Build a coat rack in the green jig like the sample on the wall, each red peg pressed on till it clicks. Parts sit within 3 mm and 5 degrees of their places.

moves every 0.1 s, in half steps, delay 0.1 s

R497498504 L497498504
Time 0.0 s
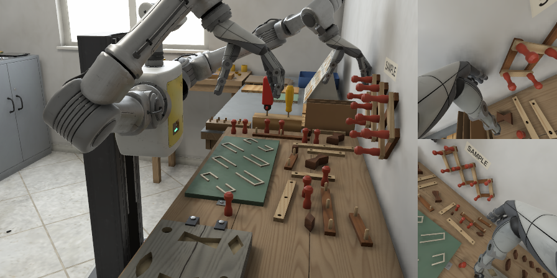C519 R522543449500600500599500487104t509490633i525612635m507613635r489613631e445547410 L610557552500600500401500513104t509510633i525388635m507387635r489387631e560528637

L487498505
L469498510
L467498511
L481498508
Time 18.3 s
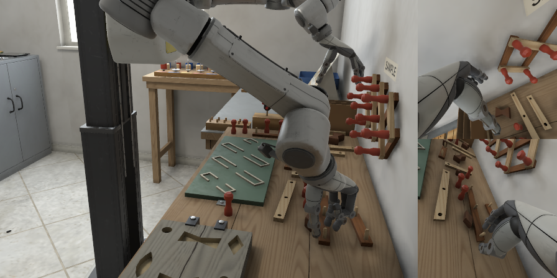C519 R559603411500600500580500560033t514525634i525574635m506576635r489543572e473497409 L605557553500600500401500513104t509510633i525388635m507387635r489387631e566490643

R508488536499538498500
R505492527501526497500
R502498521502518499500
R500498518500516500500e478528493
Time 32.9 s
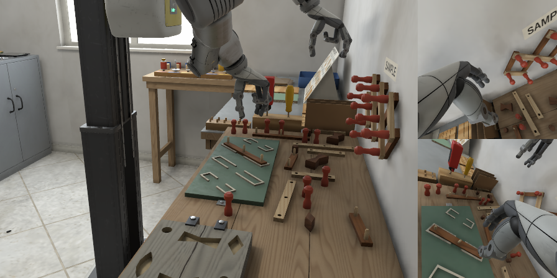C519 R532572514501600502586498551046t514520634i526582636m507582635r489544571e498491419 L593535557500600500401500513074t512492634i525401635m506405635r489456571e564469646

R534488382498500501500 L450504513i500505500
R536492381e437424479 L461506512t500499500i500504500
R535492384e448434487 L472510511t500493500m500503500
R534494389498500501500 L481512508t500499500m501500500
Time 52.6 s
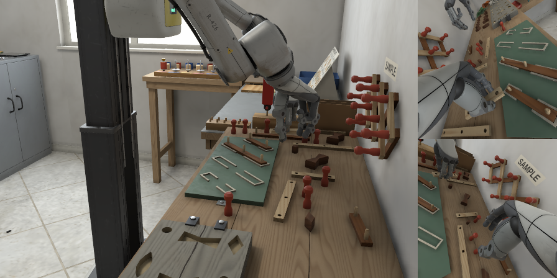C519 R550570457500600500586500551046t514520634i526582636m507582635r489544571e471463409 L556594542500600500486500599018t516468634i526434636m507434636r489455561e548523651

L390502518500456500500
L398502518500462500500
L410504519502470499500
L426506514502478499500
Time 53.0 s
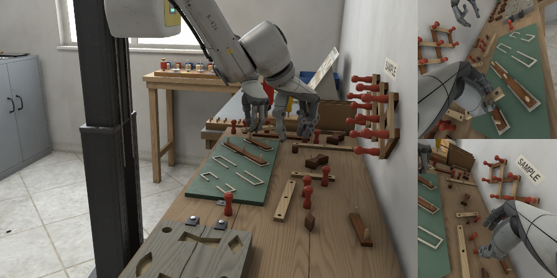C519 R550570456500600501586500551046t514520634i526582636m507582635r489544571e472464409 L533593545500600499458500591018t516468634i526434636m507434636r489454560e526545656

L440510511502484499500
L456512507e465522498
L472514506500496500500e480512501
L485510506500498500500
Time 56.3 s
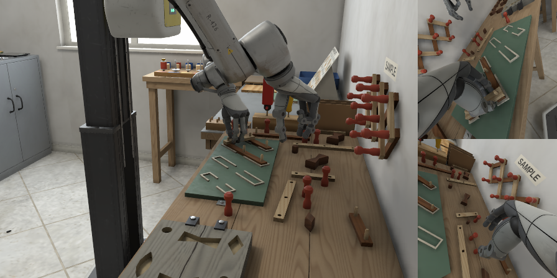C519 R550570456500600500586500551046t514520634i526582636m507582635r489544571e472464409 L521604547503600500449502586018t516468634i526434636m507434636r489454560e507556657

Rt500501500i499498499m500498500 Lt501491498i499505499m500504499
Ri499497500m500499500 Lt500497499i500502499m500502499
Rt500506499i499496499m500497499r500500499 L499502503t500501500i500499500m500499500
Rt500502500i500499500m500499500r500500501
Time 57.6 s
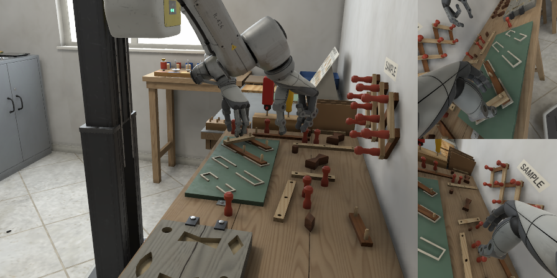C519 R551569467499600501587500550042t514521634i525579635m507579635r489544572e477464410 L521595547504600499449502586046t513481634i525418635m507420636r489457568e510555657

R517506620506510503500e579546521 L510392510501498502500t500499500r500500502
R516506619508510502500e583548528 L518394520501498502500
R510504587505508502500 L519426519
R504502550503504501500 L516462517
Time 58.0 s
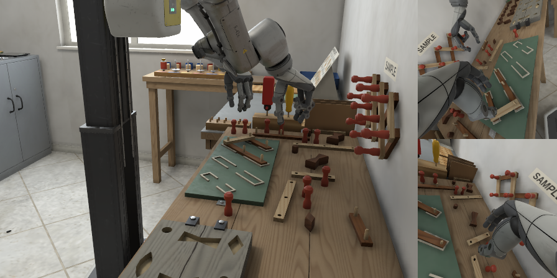C519 R554570488497600505590500544042t514521634i525579635m507579635r489544572e493473414 L523577548503600499448502585046t513481634i526418635m507419636r489456571e519550655

R500498530503502501500 L512478514502498499500
R500498525 L507476505499500498500e468526490
R501500527502502499500 L509474500e376592451
R502500529502502499500 L514482513500498500500e308620412
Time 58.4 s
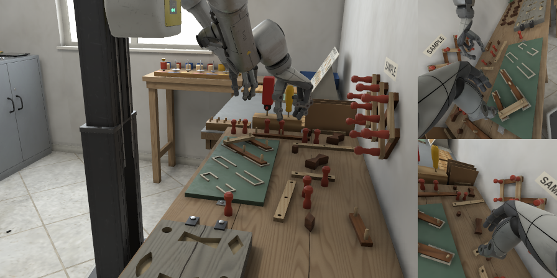C519 R556571500496600508591501541042t514521634i525579635m507579635r489544572e498477417 L527567551503600499448502585046t514480634i526418635m507419636r489456571e520550654

R501500527503504501500 L513488525e316594394
R502500526 L511488521e368556396
R505502527503502501500 L513484516502498499500e408530400
R509504554505504502500 L535478531502496499500e426516383
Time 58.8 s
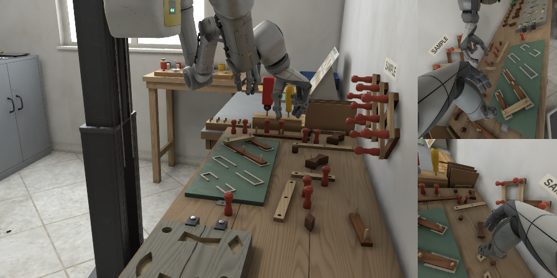C519 R556571505495599510592500539042t514521634i525579635m507579635r489544572e502480419 L529564554502600499447502585046t514480634i526418635m507419636r489456571e485569635

R513506593508510502500 L562468557502496499500e459504377
R517506620508512502500 L578466574503496501500e519496422
R519508628510514502500 L585468579502496499500e583490515
R517508629511514503500 L589470582502496499500e616482599
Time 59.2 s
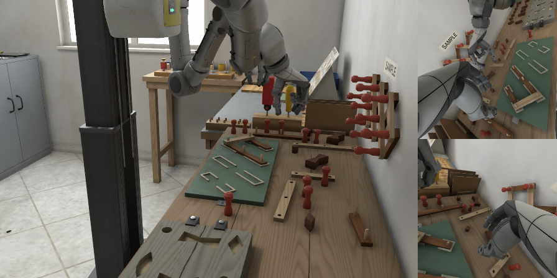C519 R559572522494599515594500534042t514521634i525579635m507579635r489544572e514489428 L541558564501600499445501584046t514480634i526418635m507419636r489456571e477571614

R516508628511514503500 L589468582502494499500e620466640
R514506624510512502500 L585468579500494500500e607446654
R513508622510512502500 L583468576500496500500e591434649
R514510620509512500500 L581468575500496500500e568436615
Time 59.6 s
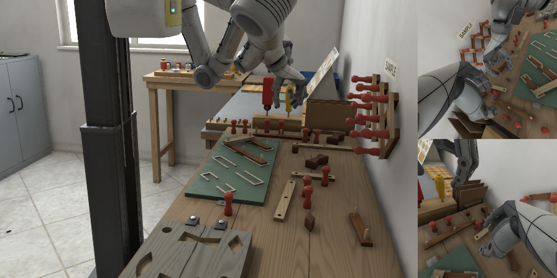C519 R563575550493597524597501524042t514521634i525579635m507579635r489544572e528502447 L560552581501600500442500582046t514480634i526418635m507419636r489456571e501564640

R513516618509510500500 L580470573e553436594
R513528604509510500500 L574474567498496501500e541446569
R510540587508508498500 L568478559
R506550562506506499500e496552561 L555482548499498498500
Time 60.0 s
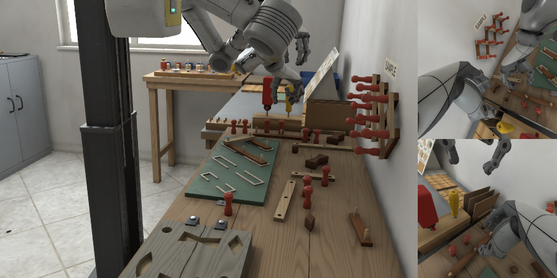C519 R566579575494595530599501516042t514521634i525579635m507579635r489544572e535514468 L577546597499600500440499580046t514480634i526418635m507419636r489456571e513550661

R504552537506504499500e490542541 L543488538
R501548515 L533496528
R499538503 L524502519
R497524499 L512504510
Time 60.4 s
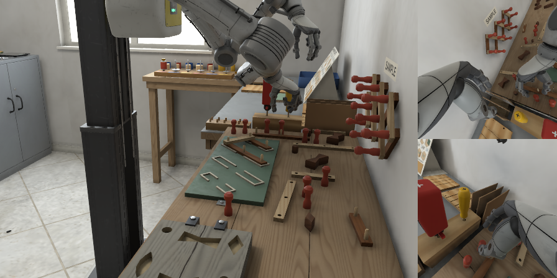C519 R567589586495594534599501513042t514521634i525579635m507579635r489544572e534524479 L588544606500600500440500580046t514480634i526418635m507419636r489456571e517546665

L502502504
hold
R498498496500502500500
hold
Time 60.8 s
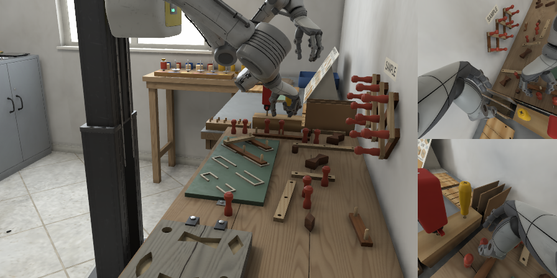C519 R567593586495594534599500513042t514521634i525579635m507579635r489544572e532526479 L590545608500600500440500580046t514480634i526418635m507419636r489456571e517545666

hold
hold
hold
R497498495 L496496493
hold
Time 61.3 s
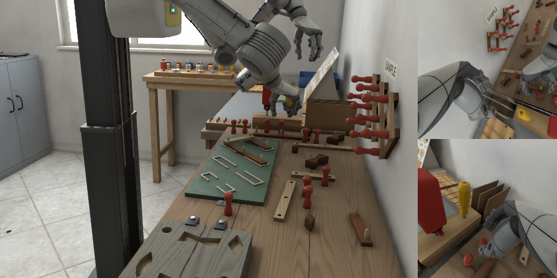C519 R567593586495594534599500513042t514521634i525579635m507579635r489544572e532526479 L590545608500600500440500580046t514480634i526418635m507419636r489456571e517545666

hold
hold
hold
R497520499t501504500i500498500m500497500
R496542497t501507500i500494500m500494500
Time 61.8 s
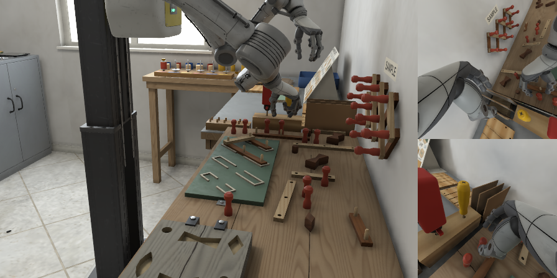C519 R567593585495594534599500513042t514521634i525579635m507579635r489544572e532526479 L590544607500600500440500580046t514480634i526418635m507419636r489456571e517545666

R496548497t502510500i500491500m500491500e484524508
R497540499t502511500i500490500m500489500e489518508 L496498497
R499530498t502511500i500489500m500489500e490514507
R498518496t500502500i500497500m500499500e495510503
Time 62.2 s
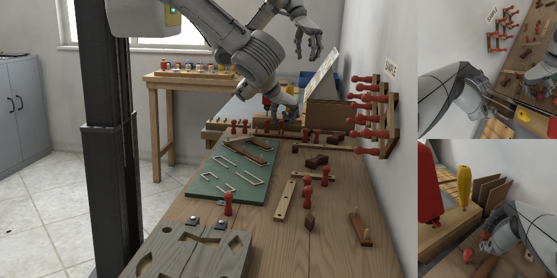C519 R567601585495594534599501513026t515530634i525572635m507572635r489544572e529531481 L590544607500600500440500580046t514480634i526418635m507419636r489456571e517545666

Rt500505499i500497500m500497499r500500498
R497500499t500501500m500498500r500500499
Rt501504500i500495500m500495500r500499500
Rt500501500i500498500m500499500r500500501
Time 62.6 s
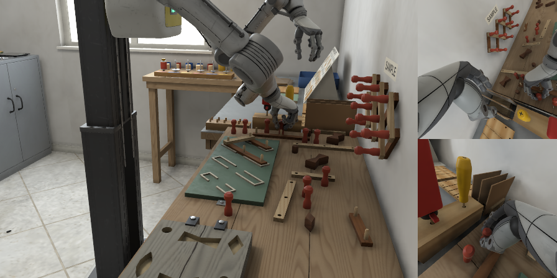C519 R567604585495594534599500513012t516537634i525566635m507566635r489544571e528532481 L590544607500600500440500580046t514480634i526418635m507419636r489456571e517546666

Rt500506498i500496499m500498499r500500499
Rt501511497i499495498m500496498r500500497
Rt501510497r500500497
R496496497t500509497i499495498m499495497r500500497
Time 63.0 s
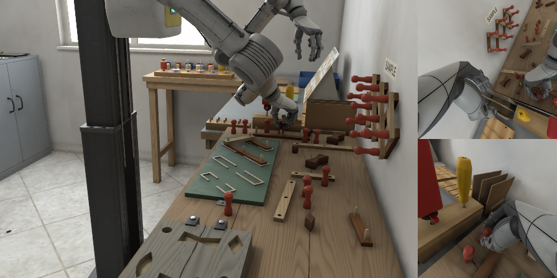C519 R567604585495594534599500513006t517540634i526562635m507563635r489543570e528532481 L590544607500600500440500580046t514480634i526418635m507419636r489456571e517546666

R495486496t500508497r500500497
R494472494t500508498m500495498r500500497
R484458486496500497500t500508498r500500497
R469450476492500498500t500505499i499497500m500497500r500501497e513470477
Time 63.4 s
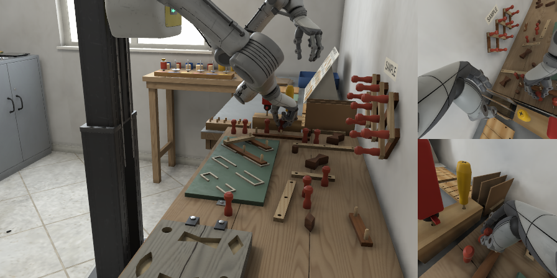C519 R567602585496594534599500512005t517541633i525562635m506562634r489543566e529531480 L590544607500600500440500580046t514480634i526418635m507419636r489456571e517546666

R452452460486500496500t500506498i499497499m500497499r500501497e513468473
R435460446479500495500t500507498i499496499e508472468
R423470437474500494500t500508497i499495498m500496498r500501498e502484474
R420480434471500493500t500509497e498490479
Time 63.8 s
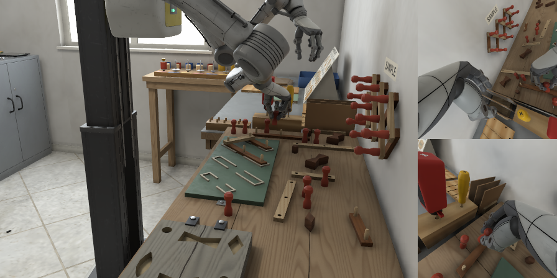C519 R559593578498596527599498512005t517541634i525562635m507562635r489544562e531526474 L590544607500600500440500580046t514480634i526418635m507419636r489456571e517546666

R425490436474500494500t500509497r500501499e493498483
R434494444478500496500t500509497r500502499e492502486
R443498453483500498500t500509497e492504489
R454502461487500498500t499509497e492504489
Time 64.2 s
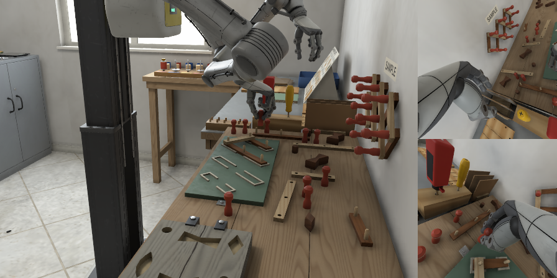C519 R543589563504600508599495512005t517541634i525562635m507562635r489546561e529526469 L590544607500600500440500580046t514480634i526418635m507419636r489456571e517545666

R467508472t499508497
R477510483t499508497
R488506490498500501500t499508497
Rt499508497
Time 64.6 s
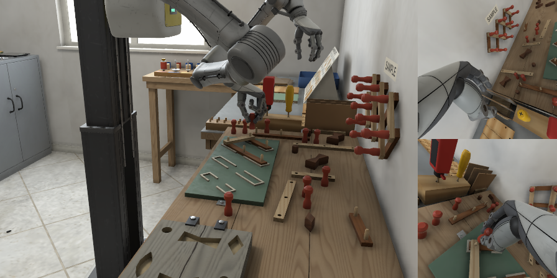C519 R536591556505600502599495513005t517541633i525562635m507562635r489547560e527527467 L590544607500600500440500580046t514480634i526418635m507419636r489456571e517545666

R497500499t499508498
Rt499508498
Rt499508498
Rt499509497
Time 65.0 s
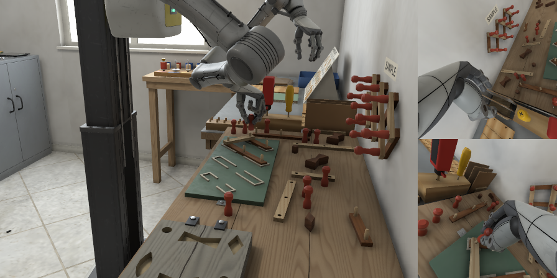C519 R535591556505600502599495513005t517541634i525561635m507562635r489547560e526527467 L590544607500600500440500580046t514480634i526418635m507419636r489456571e517545666

R498502496504500500500t499509497
R497508495513500502500t499509497
R496510493514500504500t499508497
R497510495t499508497
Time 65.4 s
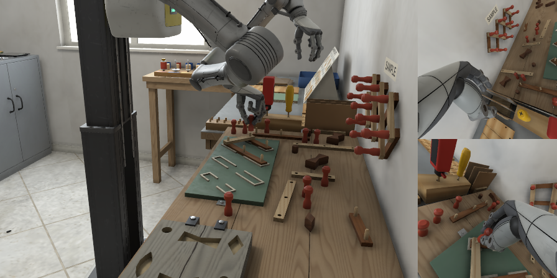C519 R535592556504600506599495512004t517541634i525561635m507562635r489547560e525527464 L590544607500600500440500580046t514480634i526418635m507419636r489456571e517545666

R499508498t498508497
R498508501502500499500t498508497
R497510499t498508498
R496512497t498508498
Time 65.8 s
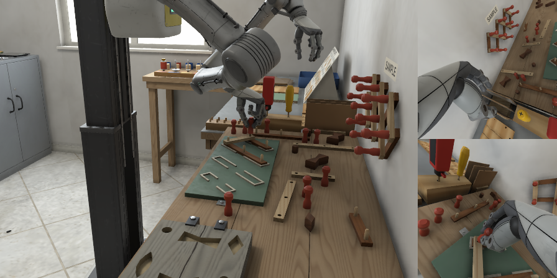C519 R535594556503600509599496512005t517541633i525561635m507562635r489547560e523528463 L590544607500600500440500580046t514480634i526418635m507419636r489456571e517545666

R496510497t498508498
Rt498508497
R497506499t498508497
Rt498508497
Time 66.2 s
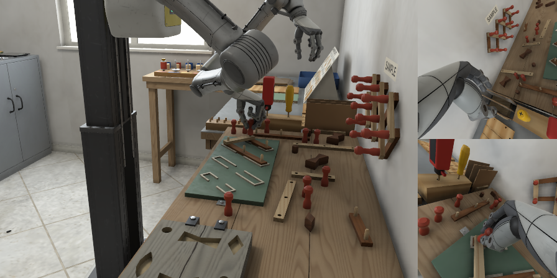C519 R535596555503600509599496512004t517541634i525561635m507562634r489547560e523529462 L590544607500600500440500580046t514480634i526418635m507419636r489456571e517545666

Rt498508497
R497506499t498514495i499494498m500494498
R496514500t499516494i499492497m500493497e503500505
R496520500t499516494
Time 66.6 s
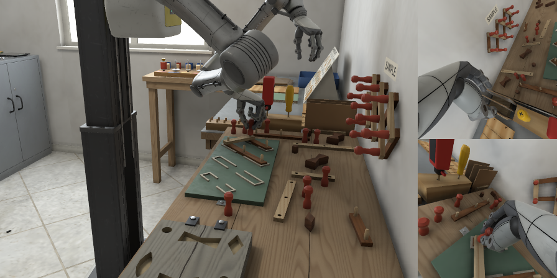C519 R535596555503600509599496512004t517541633i525561635m507562634r489547560e522529462 L590544607500600500440500580046t514480634i526418635m507419636r489456571e517545666

R496524500t498515494m499491496
R496526500t498514495
R496528500t501515494m499490496
R497526499t501515494
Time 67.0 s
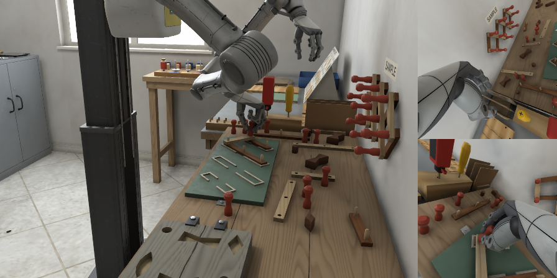C519 R535598556504599509599495512003t517543633i526560634m507564635r489547560e522530463 L590544607500600500440500580046t514480634i526418635m507419636r489456571e517545666

Rt501515495
Rt501516495
Rt501516495
Rt501516494
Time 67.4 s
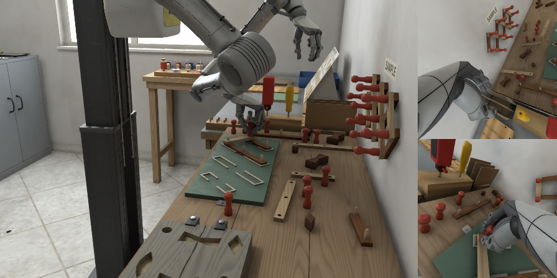C519 R535599556504599510599495512004t517542633i526560634m506564635r489547560e522530463 L589544607500600500440500580046t514480634i526418635m507419636r489456571e517545665

R498514496t501509497i499497499m500495498
R498504496t500501500i500501500m500500501
R498500496t500499500m500501500
hold
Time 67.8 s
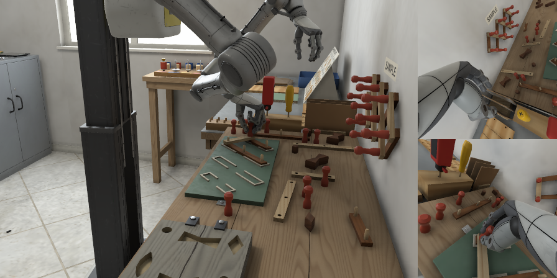C519 R535599556503600509599496512006t517541633i526561634m506564635r489547560e522530463 L590544607500600500440500580046t514480634i526418635m507419636r489456571e517546665

Rt500499500i500501500m500501500
Rm500502500
Rt499495500i500506500m500506500
Rt498489500i500512501m500510500r500498505
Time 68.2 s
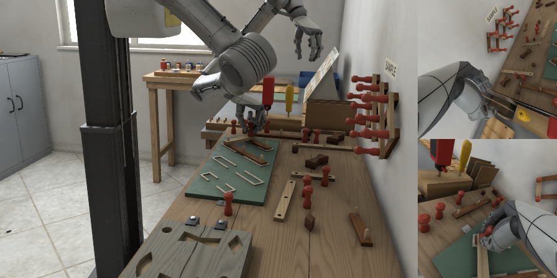C519 R535599556503600509599496512009t517539633i526562634m506566635r489547560e522531463 L590544607500600500440500580046t514480634i526418635m507419636r489456571e517545666

R499492498t498485500i499517500m501511500
R500480500t498486500i499515500m501511500r500499506e512486501
R498464501500494500500t498488500i499511500m501510500r500499506e519474497
R498448501498486501500t498489500i500509501m500510500r500499505e524460490
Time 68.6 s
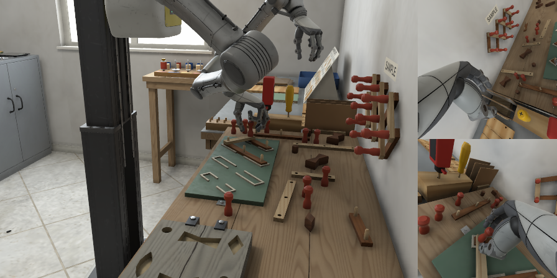C519 R535597556503600509599496513041t514523634i525580635m507580635r489545566e523529463 L590544607500600500440500580046t514480634i526418635m507419636r489456571e517545666

R506434503497474499500t498489500i500509501m500511500r500499504e536436483
R516426509497458499500i500507500m500507500r500499502e549408481
R530438518496448502500t499495500i500504500e552396486
R546464530496446502500e547402500
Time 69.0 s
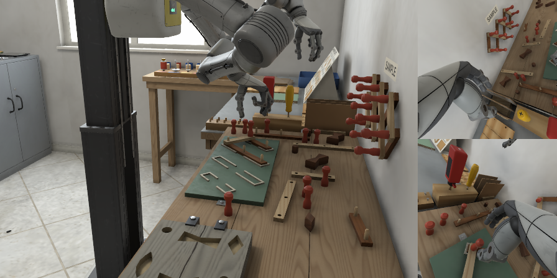C519 R538583557501600508593496536063t512511634i525591635m507591635r489544571e530517460 L590544607500600500440500580046t514480634i526418635m507419636r489456571e517545666

R555494534496444500500
R555516534496444500500
R552530534497444499500
R551536532497444499500e531462540
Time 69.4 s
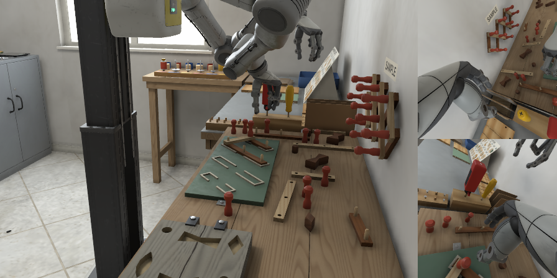C519 R549583565498600503571499570065t512510634i525591635m507591635r489543571e539500463 L590544607500600500440500580046t514480634i526418635m507419636r489456571e517545666

R551542532499446498500e533466553
R553546531499448498500e530478565
R547546529498454496500
R540540524499464498500
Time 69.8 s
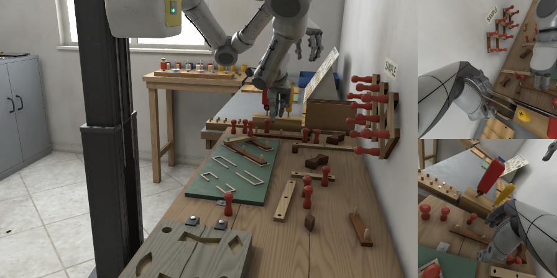C519 R560593571499600500538500592065t512510634i525591635m507591635r489543571e546492474 L590544607500600500440500580046t514480634i526418635m507419636r489456571e517545666

R526534515499478498500
R515526508501490497500
R506518503
hold
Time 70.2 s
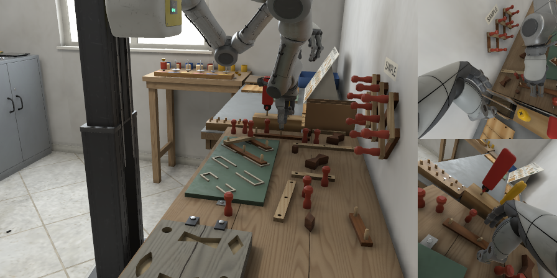C519 R565600575500600500525500597065t512510634i525591635m507591635r489543571e548494483 L590544607500600500440500580046t514480634i526418635m507419636r489456571e517545666

hold
hold
R497518499t501503500i500498500m500498500
R497536499t501507500i500495500m500495500
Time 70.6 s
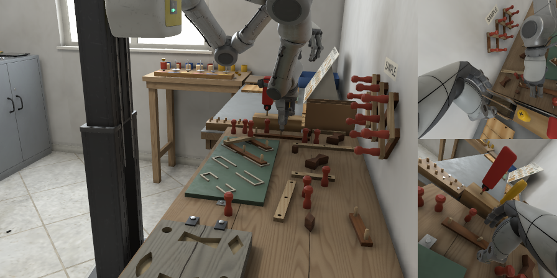C519 R566601575500600500525500597065t512510634i525591635m507591635r489543571e547495483 L590544607500600500440500580046t514480634i526418635m507419636r489456571e517545666

R497540499t502510500i500492500m500492500
R499536498t502511500i500490500m500490500
R497526499500500500500t502510501i500489500m500489500
R497514499t501509501i500489500m500489500
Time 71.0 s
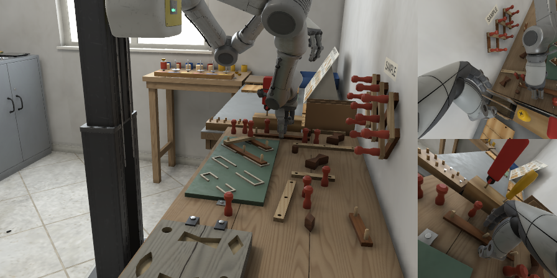C519 R566609575500600500525500597044t514521634i525582636m507582635r489543571e546503485 L590544607500600500440500580046t514480634i526418635m507419636r489456571e517545666

Rt501509500i500489500m500489500
R498504496t502511500i500489500m500489500
Rt502513500i500489500m500489500
Rt502514500i500494500m500495500
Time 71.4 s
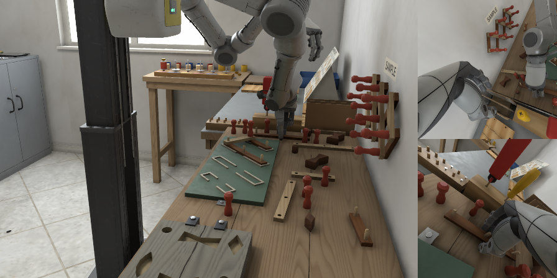C519 R565610575500600500525500597028t514525635i526570636m507569635r489543571e545503485 L589544607500600500440500580046t514480634i526418635m507419636r489456571e517545666

Rt502509499i500495500m500495500
Rt501509497i500498499m500498499
Rt502513496i499496498m500496498r500500499
R498504501t502518495i499495498m499495497r500500497
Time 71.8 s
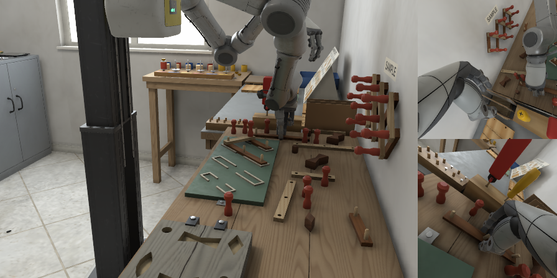C519 R565610575500600499525501597019t515528636i526563636m507563636r489543571e546503486 L590544607500600500440500580046t514480634i526418635m507419636r489456571e517545666

R498496501t502519496
R497486499t502518496i499494498r500500497
R499472498t502516496m500494497r500500497
R497460499t501515496i499492497m500493497r500500497
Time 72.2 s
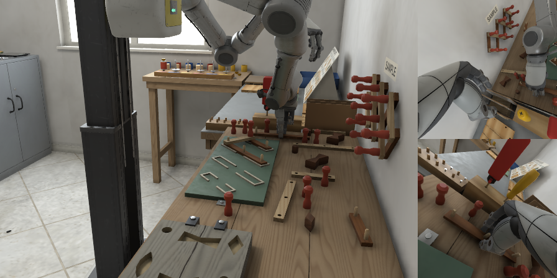C519 R566608575500600500525500597017t515531635i526564636m506564635r489543568e546502485 L590545607500600500440500580046t514480634i526418635m507419636r489456571e517545666

R497444499t501515496r500500497
R496426497t501515496r500501497
R496404493500502500500t501515496r500501497
R491392487500504500500t501515496r500501497
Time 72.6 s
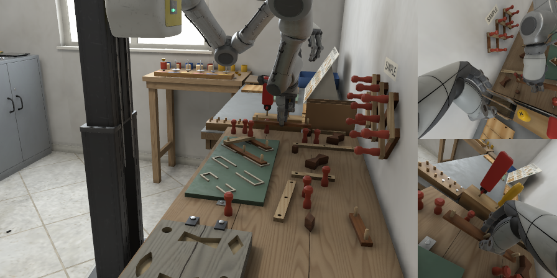C519 R565595575500600500525500597017t515531635i526564635m507564635r489544564e548493483 L590544607500600500440500580046t514480634i526418635m507419636r489456571e517545666

R478398462500510500500t501515496e499404455
R460418433501518502500t501515496r500501498e483432430
R446460407501524502500t501515496e465482401 Le503500496
R436498393498528501500t501515496r500502499e449526387
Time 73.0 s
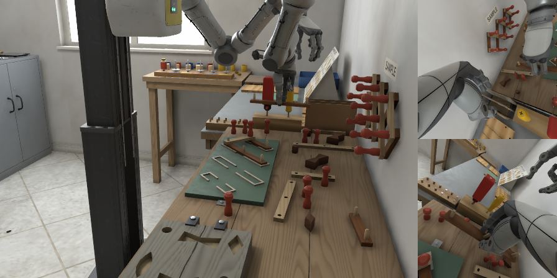C519 R561577568500600500532499595017t515530635i526564635m507564635r489545561e548474473 L590544607500600500440500580046t514480634i526418635m507419636r489456571e517545666

R434528390498530501500t501515496e436556389
R437534391501532502500t501515496e424558391
R435540392501532502500t501515496e412560395
R435540392498532501500t501515496e405552403
